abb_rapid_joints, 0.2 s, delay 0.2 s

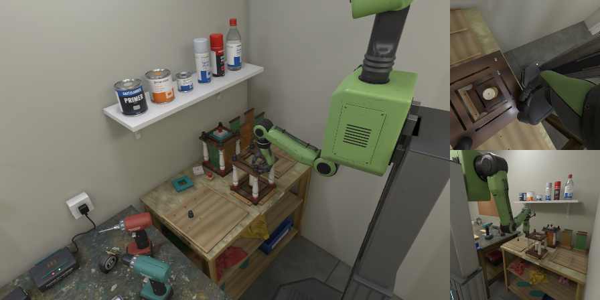R joints 8 0 103 -113 164, 449 -176 237, 55 17 -82, -79 -22 -57, 25, tips 14 25 125, 24 63 125, 6 68 125, -11 43 56. Torso joints 936. Base. Camera -13 730 1067, 47 -66 -58, -84 -55 -5
MoveAbsJ [7.7,0.1,102.6,-112.6,163.9], vmax, fine, tool0;
g_MoveTo 24.9;
Set_thumb [13.5,25.4,124.5];
Set_index [24.2,62.8,125.1];
Set_middle [5.6,67.7,125.0];
Set_ring [-10.7,43.1,55.8];
Set_torso [936.0];
Set_base [0.0,0.0,0.0];

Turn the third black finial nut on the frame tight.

MoveAbsJ [7.6,0.0,102.7,-112.4,163.8], vmax, fine, tool0;
g_MoveTo 38.7;
Set_thumb [14.0,20.9,124.5];
Set_index [24.1,74.9,125.1];
Set_middle [5.6,72.9,125.0];
Set_ring [-10.7,41.5,60.3];
